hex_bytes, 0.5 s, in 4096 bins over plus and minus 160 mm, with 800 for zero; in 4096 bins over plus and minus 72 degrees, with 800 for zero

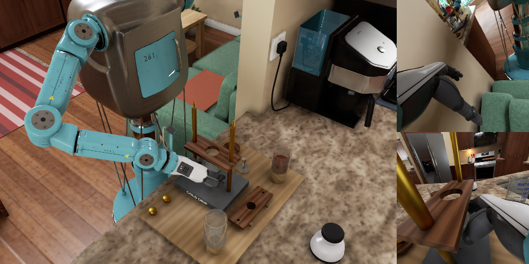R 32 851 783, 52 66 54, 71 1 -70, 71, tips 15 4 125, 21 90 126, 4 90 126. L 236 858 1511, 0 100 0, -1 0 100, 96, tips 15 12 123, 21 -106 124, 4 -106 125. Base. Camera 938, -1 66 75, 100 1 0

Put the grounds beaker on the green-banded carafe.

7FF7FD7888008008003A78037EA800801813801800800800800800800800800800000800800800800800800800800800800800800
